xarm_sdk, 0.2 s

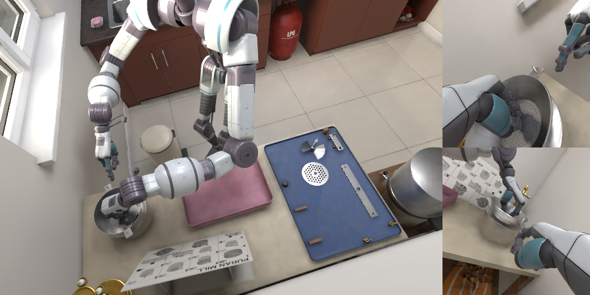R 656 -118 102, 22 14 -97, 83 50 26, 0, tips 45 96 117, 40 136 150, 8 50 80. L 792 83 108, 6 -4 -100, -71 70 -7, 0, tips 22 -48 153, 30 -64 154, 5 -66 154. Base. Camera 752 675 1113, -37 -35 -86, -56 83 -9
right.set_servo_cartesian([655.8, -118.2, 101.8, 165.1, -0.2, 121.3])
right.set_gripper_position(0)
right.move_thumb(44.8, 96.1, 117.4)
right.move_index(40.2, 136.4, 149.5)
right.move_middle(7.8, 50.1, 80.4)
left.set_servo_cartesian([791.6, 82.6, 108.3, -175.8, 0.8, -134.6])
left.set_gripper_position(0)
left.move_thumb(21.7, -47.6, 152.5)
left.move_index(30.4, -64.5, 154.0)
left.move_middle(5.3, -66.4, 154.4)
base.move(0.0, 0.0, 0.0)

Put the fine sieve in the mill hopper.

right.set_servo_cartesian([655.7, -118.2, 101.9, 165.1, -0.2, 121.3])
right.move_thumb(44.8, 95.9, 117.5)
right.move_index(40.3, 135.7, 149.1)
right.move_middle(7.8, 50.1, 80.3)
left.set_servo_cartesian([791.5, 82.2, 103.7, -175.8, 0.9, -134.6])
left.move_thumb(23.0, -58.1, 149.0)
left.move_index(29.7, -58.0, 151.6)
left.move_middle(5.8, -62.5, 152.5)
base.move(-0.2, 0.1, 0.0)
